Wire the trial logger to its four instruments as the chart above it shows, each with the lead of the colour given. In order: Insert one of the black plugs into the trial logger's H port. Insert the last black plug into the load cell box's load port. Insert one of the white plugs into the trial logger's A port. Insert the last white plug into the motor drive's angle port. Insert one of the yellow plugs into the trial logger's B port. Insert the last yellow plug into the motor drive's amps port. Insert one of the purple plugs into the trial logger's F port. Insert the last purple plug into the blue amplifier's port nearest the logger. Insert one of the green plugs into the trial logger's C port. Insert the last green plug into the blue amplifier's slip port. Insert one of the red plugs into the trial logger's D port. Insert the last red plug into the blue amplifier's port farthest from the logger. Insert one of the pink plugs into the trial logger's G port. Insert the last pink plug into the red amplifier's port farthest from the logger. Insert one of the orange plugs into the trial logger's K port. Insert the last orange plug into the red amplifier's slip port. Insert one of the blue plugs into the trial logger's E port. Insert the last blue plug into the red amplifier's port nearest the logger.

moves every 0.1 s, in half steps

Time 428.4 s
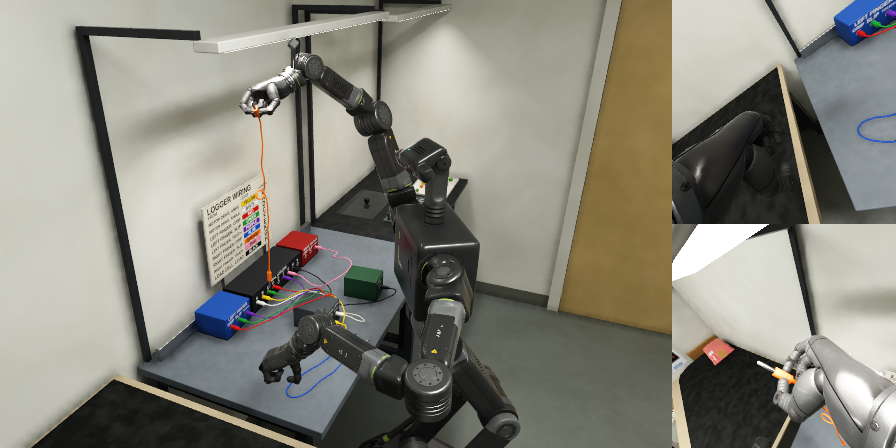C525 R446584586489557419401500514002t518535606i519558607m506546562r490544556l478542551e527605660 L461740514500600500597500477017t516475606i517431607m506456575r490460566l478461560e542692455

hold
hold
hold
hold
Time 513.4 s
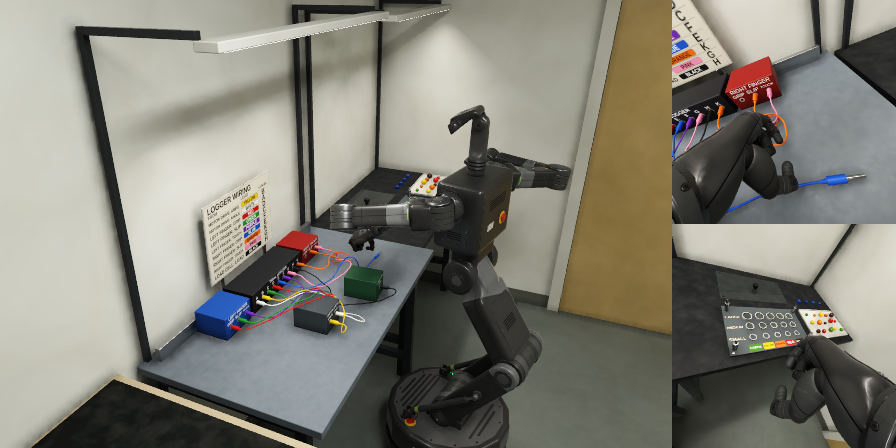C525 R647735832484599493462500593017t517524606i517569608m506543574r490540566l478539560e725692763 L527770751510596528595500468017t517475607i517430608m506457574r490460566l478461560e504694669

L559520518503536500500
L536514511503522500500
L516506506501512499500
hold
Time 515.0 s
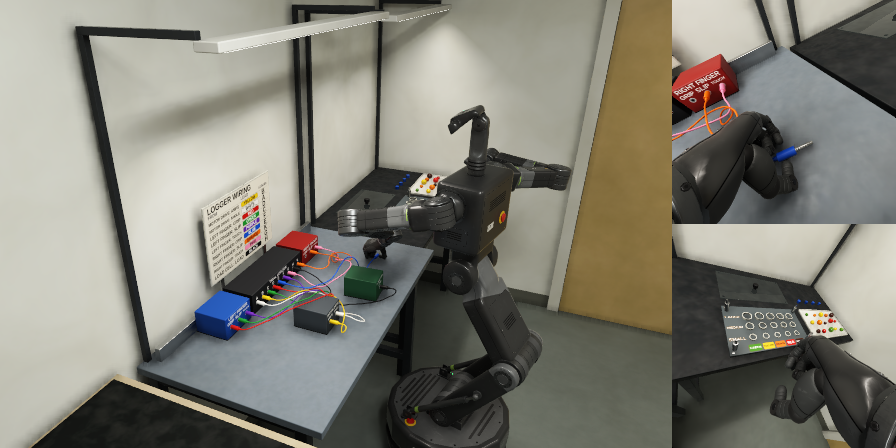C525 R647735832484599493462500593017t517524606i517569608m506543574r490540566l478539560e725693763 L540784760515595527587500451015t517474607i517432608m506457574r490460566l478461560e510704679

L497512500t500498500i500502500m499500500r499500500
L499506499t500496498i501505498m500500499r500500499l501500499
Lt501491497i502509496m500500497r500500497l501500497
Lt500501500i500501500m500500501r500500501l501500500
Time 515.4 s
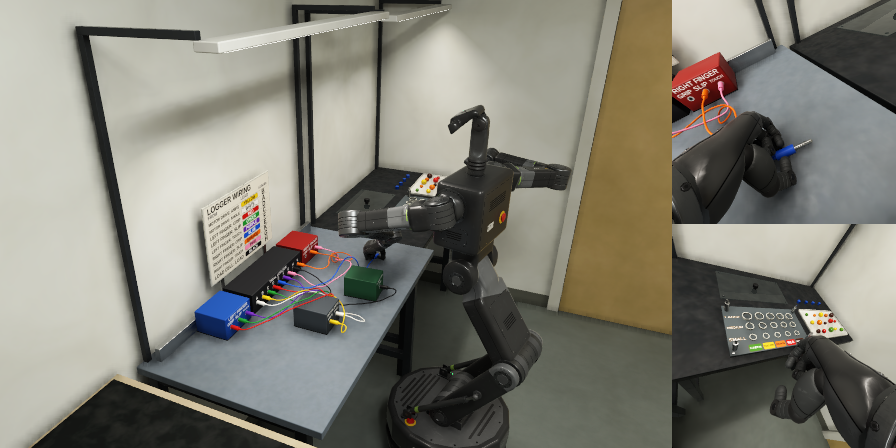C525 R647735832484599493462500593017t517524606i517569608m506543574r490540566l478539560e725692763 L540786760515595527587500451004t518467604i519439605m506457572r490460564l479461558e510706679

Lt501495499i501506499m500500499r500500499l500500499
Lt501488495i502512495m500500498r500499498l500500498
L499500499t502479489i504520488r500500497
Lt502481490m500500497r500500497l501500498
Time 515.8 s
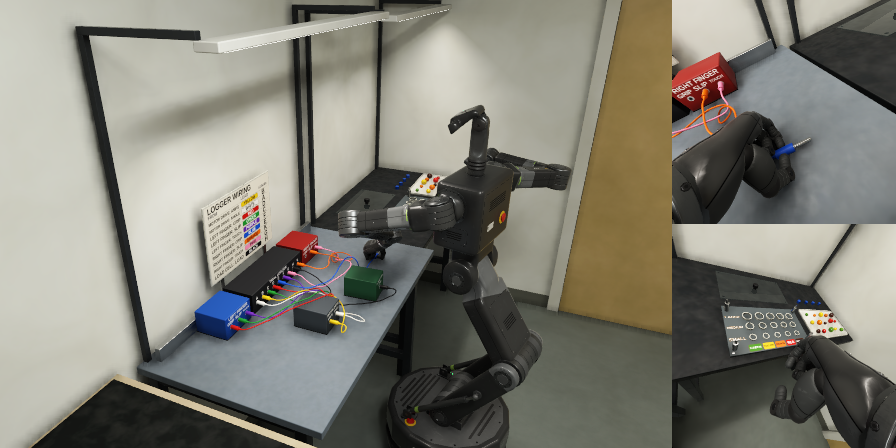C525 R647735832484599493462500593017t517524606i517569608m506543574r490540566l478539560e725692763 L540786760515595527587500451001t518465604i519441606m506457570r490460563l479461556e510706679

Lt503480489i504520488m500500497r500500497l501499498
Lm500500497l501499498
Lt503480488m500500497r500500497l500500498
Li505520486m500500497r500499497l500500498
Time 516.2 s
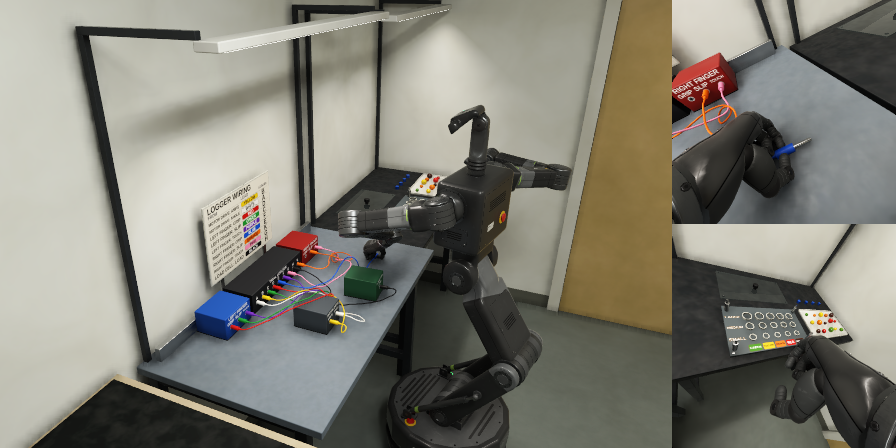C525 R648735832484599493462500593017t517524606i517569608m506543574r490540566l478539560e725692763 L540785760515595527587500451000t518464605i518441607m506457567r490460560l479460554e510706679

hold
L499500499m500499497l500499498
L499492499t503481487r499499498
L494482497500496500500
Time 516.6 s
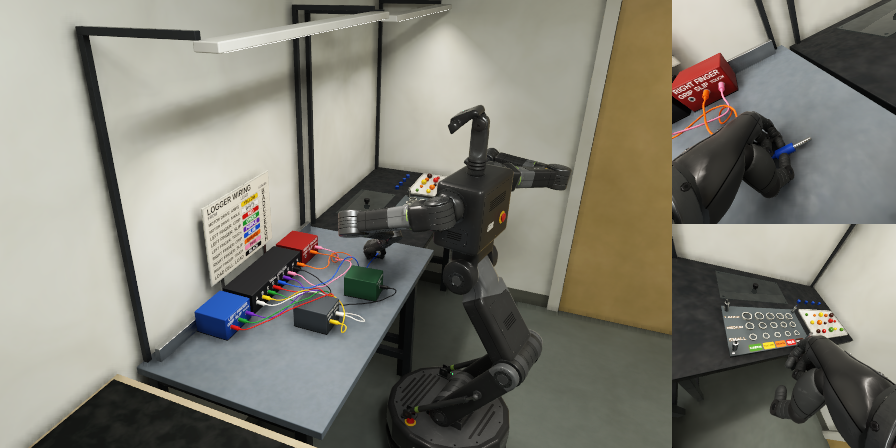C525 R647735832484599493462500593017t517524606i517569608m506543574r490540566l478539560e725692763 L540784760515595527587500451000t518464605i518441607m506456563r490458557l479459552e510705679

L484468494500490497500
L474456487498480496500m500499499r500498499l500499499e487474491
L456446480497470494500e484468485
L446444476497460492500e482468478
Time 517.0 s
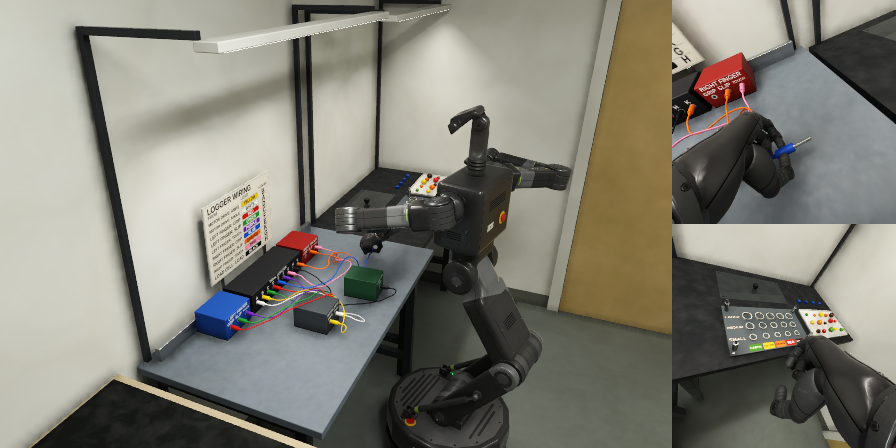C525 R647735832484599493462500593017t517524606i517569608m506543574r490540566l478539560e725693763 L534775757514595528594497466000t518464605i518441607m506455562r490457556l478458551e508701677

L435444471498452490500e483472474
L432448468497446489500e485476475
L430448467498444487500e486478474
L429452468499444489500e487480475
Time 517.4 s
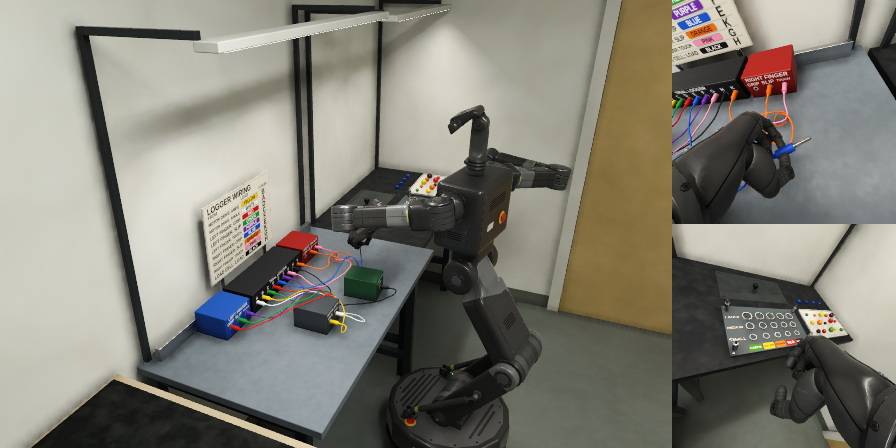C525 R647735832484599493462500593017t517524606i517569608m506543574r490540566l478539560e725692763 L520765751510594532599488503000t518463605i518441607m506455562r490457556l478458550e504696671

L425458470502444489500e490484478
L422470473502442489500e492490479
L421480477504440487500
L420492482504440487500
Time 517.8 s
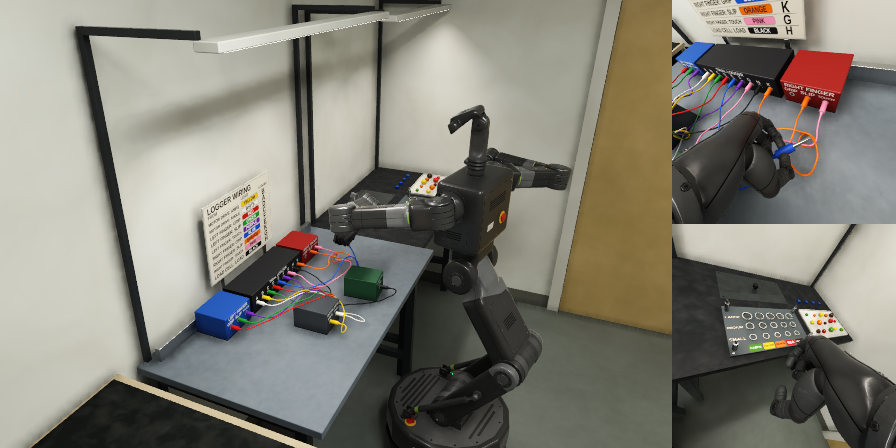C525 R647735832484599493462500593017t517524606i517569608m506543574r490540566l478539560e725692763 L505759746504593537588479542000t518463605i518441607m506455562r490457556l478458550e502694666

L417500482505440488500
L416502483507438490500
L418502483508438491500e501504501
L423506484510442492500
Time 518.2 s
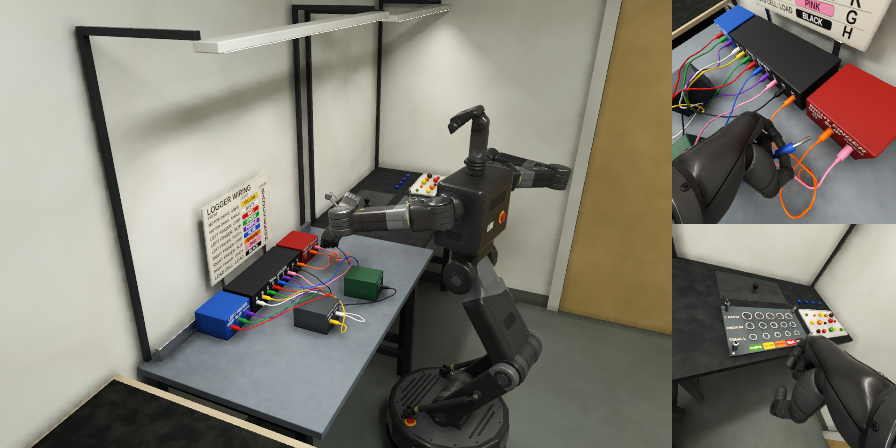C525 R647735832484599493462500593017t517524606i517569608m506543574r490540566l478539560e725692763 L487760742494591541560471574000t518463605i518441607m506455562r490457556l478458550e503696665

L433512488510452495500
L450522490507462495500
L466530493504474498500
L481540497503486500500
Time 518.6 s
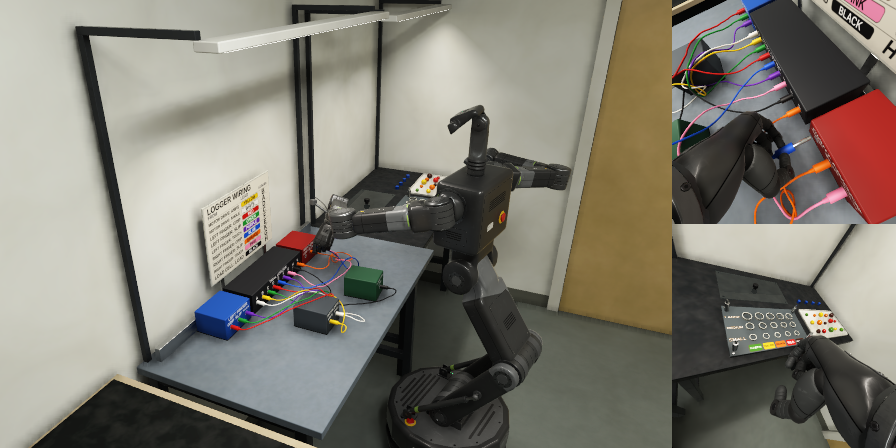C525 R647735832484599493462500593017t517524606i517569608m506543574r490540566l478539560e725692763 L478765741486590542540466585000t518463605i518441607m506455562r490457556l478458550e504699667

L491546498
L497548497
L499542499
L499536499e506512508
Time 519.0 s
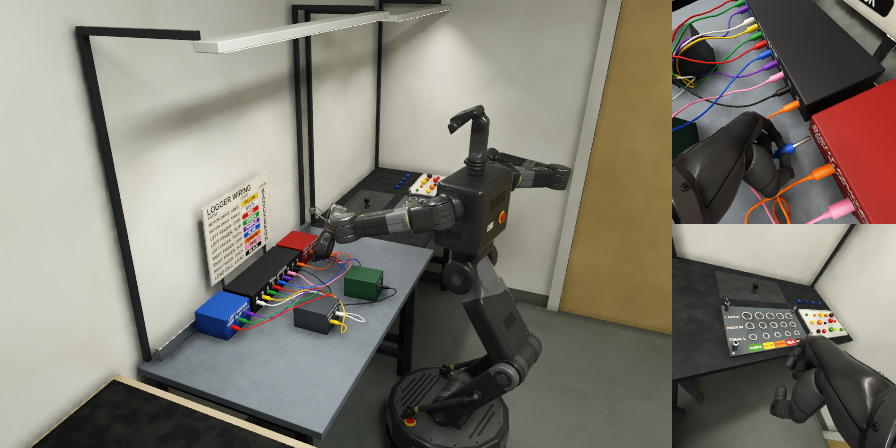C525 R647735832484599493462500593017t517524606i517569608m506543574r490540566l478539560e725692763 L477774741485589543539466585000t518463605i518441607m506455562r490457556l478458550e505704668

L499526499
L500518497
hold
L499502499t502481488i505521485
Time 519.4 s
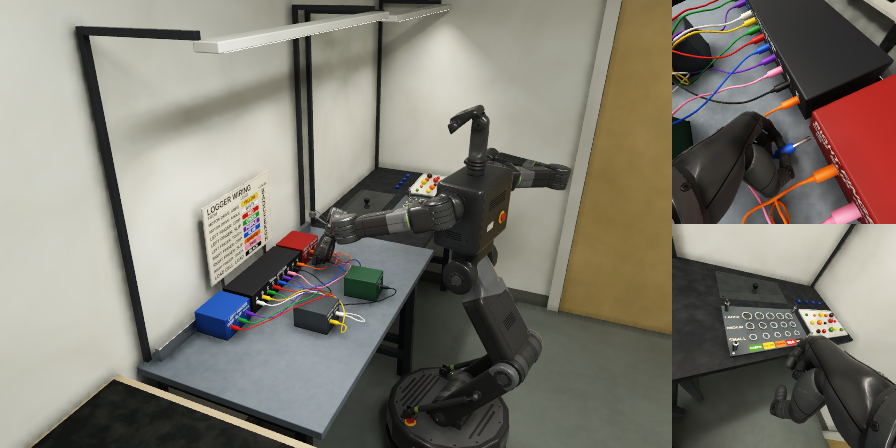C525 R647735832484599493462500593017t517524606i517569608m506543574r490540566l478539560e725692763 L477777741485589543539466585000t518463605i518441607m506455562r490457556l478458550e506705669

hold
hold
hold
L499496501498504493500
L496496504495510488500
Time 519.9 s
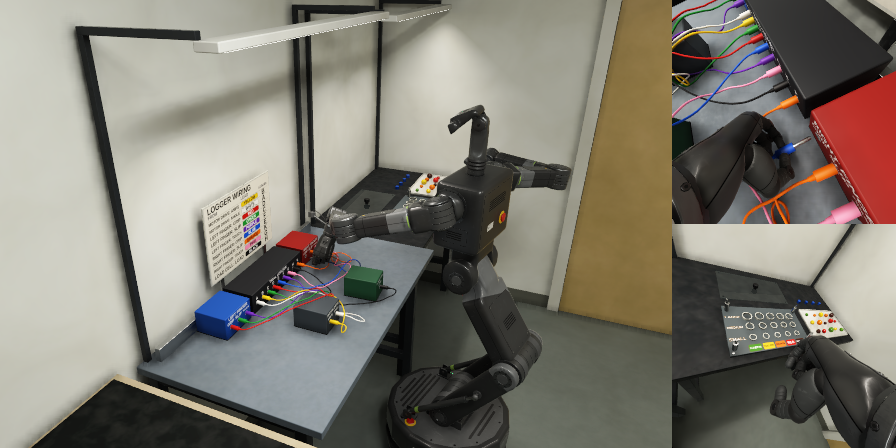C525 R647735832484599493462500593017t517524606i517569608m506543574r490540566l478539560e725692763 L477777741487590542539465585000t518463605i518441607m506455562r490457556l478458550e506705669

L489496506
L486498506
L485498505
L485498505
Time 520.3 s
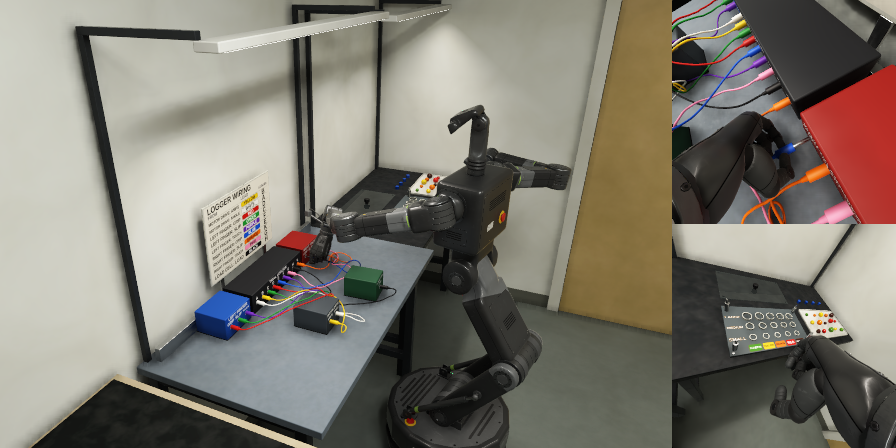C525 R647735832484599493462500593017t517524606i517569608m506543574r490540566l478539560e725692763 L475777743492591541541465584000t518464605i518441607m506455562r490457556l478458550e507705671

hold
hold
hold
L496500499
L492500500
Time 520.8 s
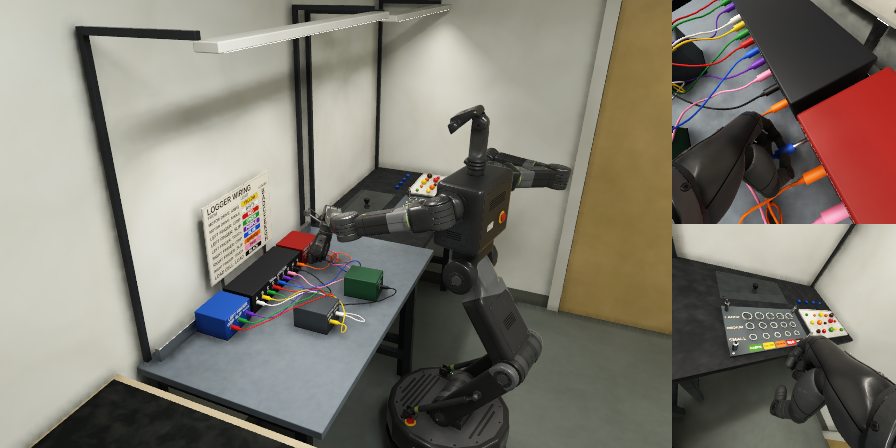C525 R647735832484599493462500593017t517524606i517569608m506543574r490540566l478539560e725692763 L474777743492591541541465584000t518464605i518441607m506455562r490457556l478458550e507705672

L485500505
L481500507
L476498508
L475498510
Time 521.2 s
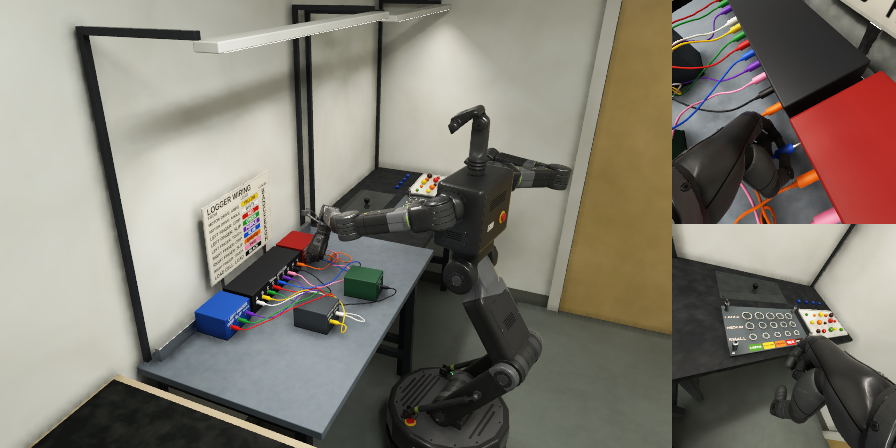C525 R648735832484599493462500593017t517524606i517569608m506543574r490540566l478539560e725692763 L471777744492591541541466584000t518463605i518441607m506455562r490457556l478458550e508705674

L475498510500500500500
L471496511
L464496513
L467498513
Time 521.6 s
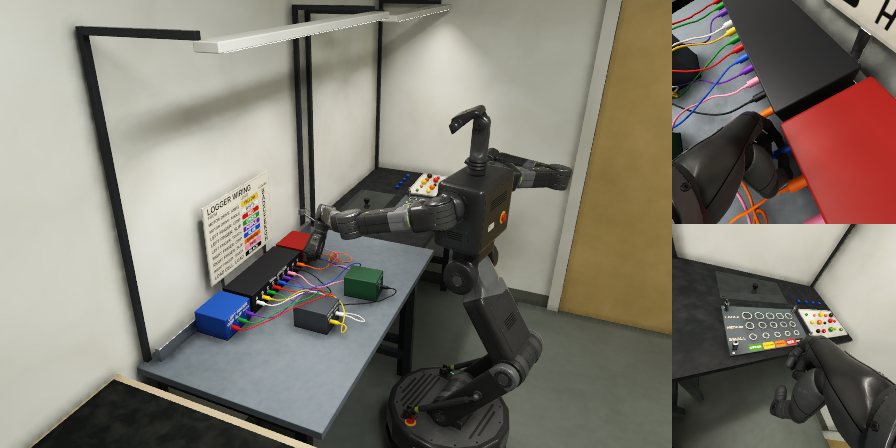C525 R648735832484599494462500593017t517524606i517569608m506543574r490540566l478539560e725692763 L468777746492591541541466585000t516463605i518441607m506455562r490457556l478458550e510705678

L467496513
L464496513t506481488i505520486
L468496512
hold
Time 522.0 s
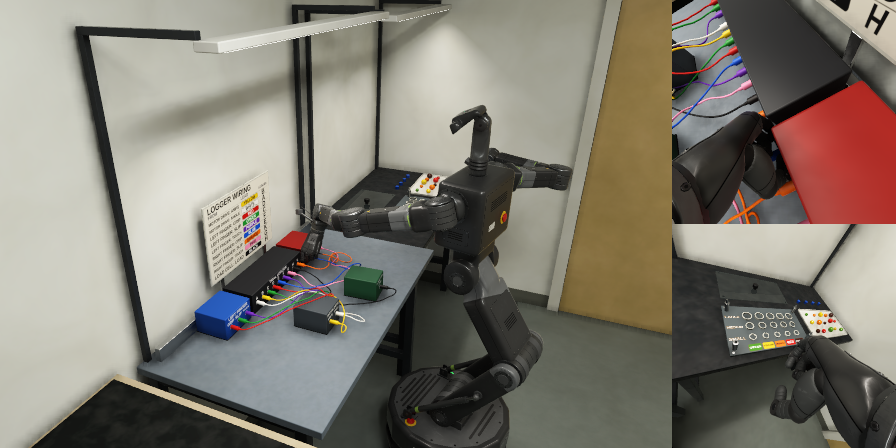C525 R648735832484599494462500593017t517524606i517569608m506543574r490540566l478539560e725692763 L466777747493591540540466585000t514463604i518441607m506455562r490457556l478458550e512705681

hold
L492496500
L504496493
L507496493
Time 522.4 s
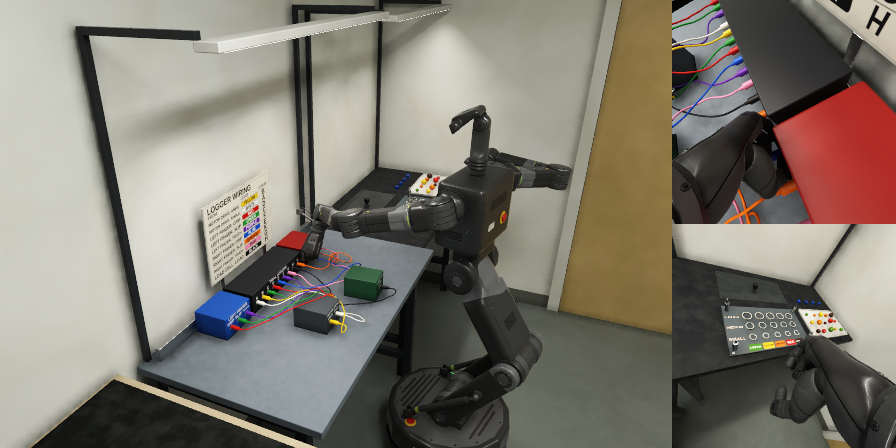C525 R647735832484599493462500593017t517524606i517569608m506543574r490540566l478539560e725692763 L466777747492591541541466585000t515463605i518441607m506455562r490457556l478458550e510705679

hold
hold
hold
Lt502490494i502511494
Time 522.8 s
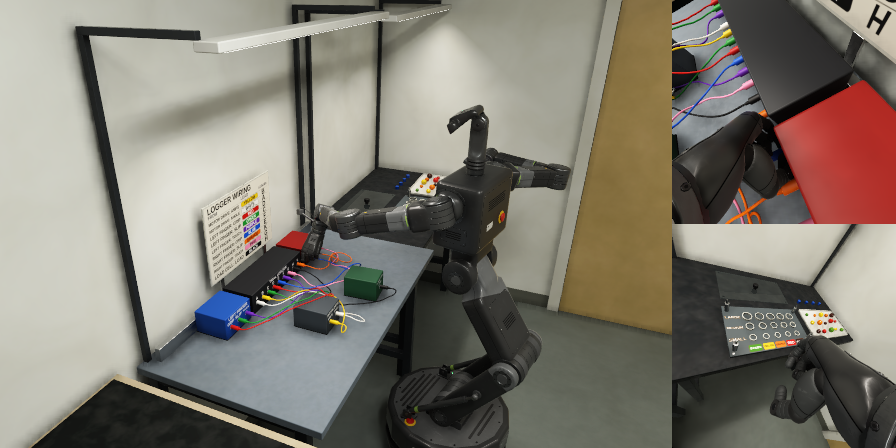C525 R647735833484599493462500593017t517524606i517569608m506543574r490540566l478539560e725692763 L466777747492591541541466584000t516463605i518441607m506455562r490457556l478458550e510705678

Lt499500500i500501500
Lt500501500i500499500
Lt500501500i500498500
Lt500502500i500498499
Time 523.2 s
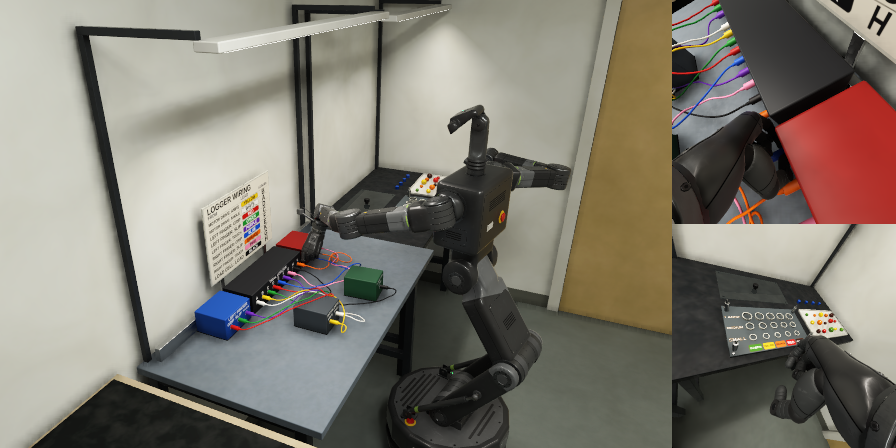C525 R647735832484599493462500593017t517524606i517569608m506543574r490540566l478539560e725692763 L467777746492591541541466584003t516465605i518439608m506455562r490457556l478458550e510705678

Lt500503499i500498499
L499500499t500506500i499495499m500501504r500502504l500501503
Lt501505501i499496500m500501506
Lr500502507l501502506
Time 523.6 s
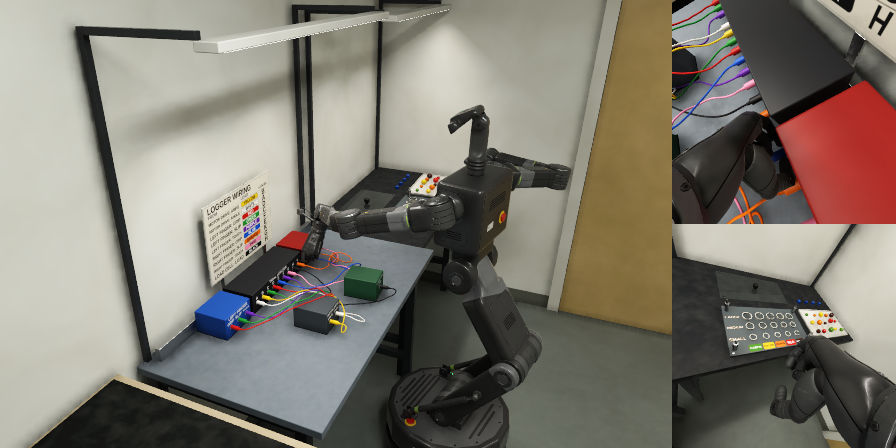C525 R647735832484599493462500593017t517524606i517569608m506543574r490540566l478539560e725692762 L467777746492591541541466584009t516470605i518436607m506455564r490458558l478459552e510705678

Lt501501501m500500506r500500504l500501503
L500494497m500500506r500500504e496490499
L501488499m500501505r500500502l500500502
L504474496m500500502r500500502
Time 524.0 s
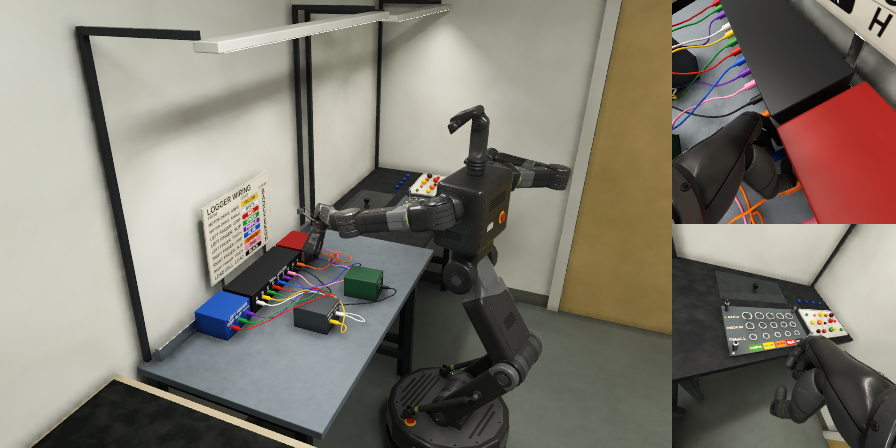C525 R647735832484599493462500593017t517524606i517569608m506543574r490540566l478539560e725692763 L467776746492591541541466584011t517472606i517434607m506456572r490459563l478460556e509703678

L508464494m500500501r500500502
L514452488499504499500t500504500i499497500m500500501l500500502
L519448485499510499500r500501501
L523450478496522499500t500503500i500497500r500501501l501500501
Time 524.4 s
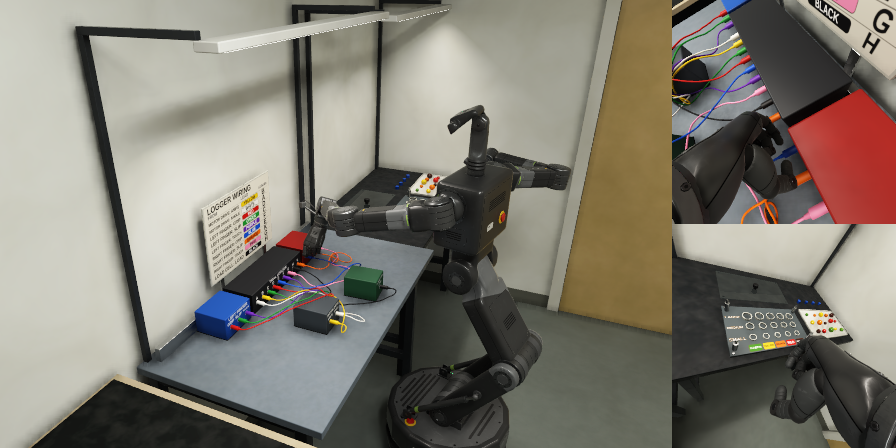C525 R647735832484599493462500593017t517524606i517569608m506543574r490540566l478539560e725692763 L470767744493591541544466583015t517475606i517432607m506457574r490459566l478460559e506699673

L525456472493536499500l501501501
L525462466490550499500e477466447
L524470462489560501500
L522472461487566502500
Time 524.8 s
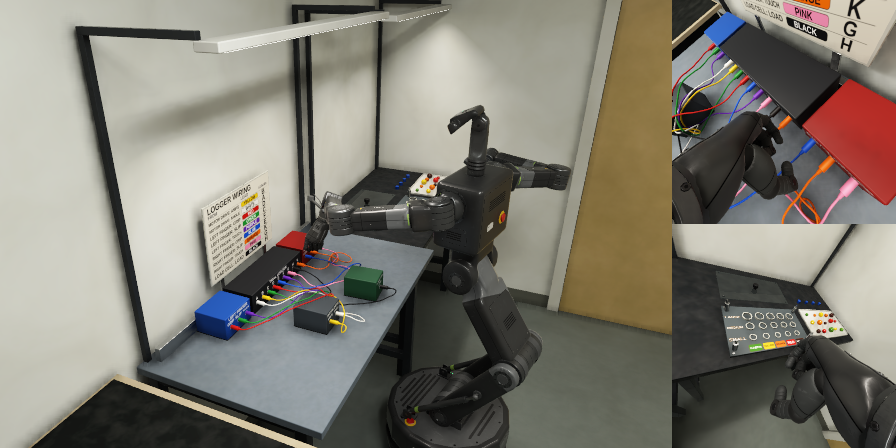C525 R647735832484599493462500593017t517524606i517569608m506543574r490540566l478539560e725692763 L475759738505594535568471567017t517475606i517431607m506457574r490460566l479461560e501693662

L521474459488570505500
L522472461488570505500
L523472459489570506500
L522472461490568508500e495472437
